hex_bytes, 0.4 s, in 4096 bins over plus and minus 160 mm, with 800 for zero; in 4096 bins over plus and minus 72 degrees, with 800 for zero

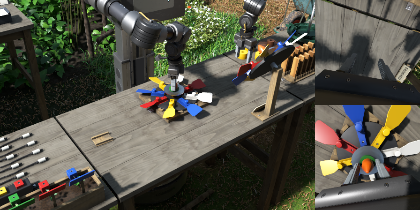R 80 1022 1552, 0 100 0, 18 0 98, 47. L 439 974 1734, 0 100 -1, 61 -1 -79, 64. Base. Camera 1119, 0 59 81, 100 0 0

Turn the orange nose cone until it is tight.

86D78663A8008008009398008008008008008006A2800800800
